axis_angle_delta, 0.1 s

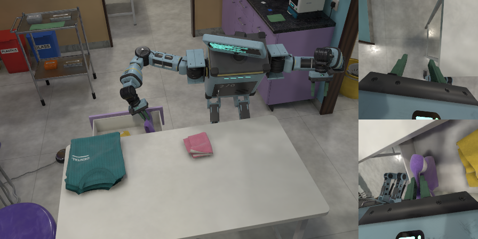R 279 -562 822, 10 42 -90, 7 -91 -42, 10. L 424 384 1028, 37 -3 -93, -9 -100 0, 55. Base. Camera 1879 -402 2172, -76 2 -65, 6 100 -5

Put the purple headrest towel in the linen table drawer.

right position: 0.1 -1.4 -1.4; rotation: 1.00 0.01 0.00 1.0; gripper: 0.6
left position: 0.0 0.0 0.0; rotation: 0.65 0.31 0.70 0.1
base: 0.0 0.0 0.0
